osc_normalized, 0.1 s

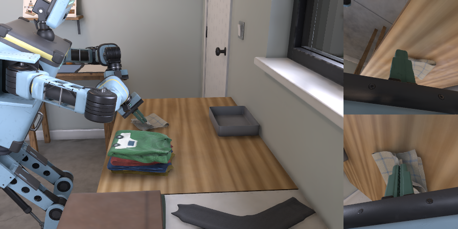R 511 -101 47, 58 14 -80, -78 -18 -60, 2. L 418 115 100, 9 -39 -92, 97 25 -1, 0. Base. Camera 392 -1480 602, 17 92 -36, 98 -18 0

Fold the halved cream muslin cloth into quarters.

[0.008, 0.021, 0.025, 0.000, 0.000, 0.000, 0.98, 0.000, 0.000, 0.000, 0.000, 0.000, 0.000, 1.00, 0.000, 0.000, 0.000]
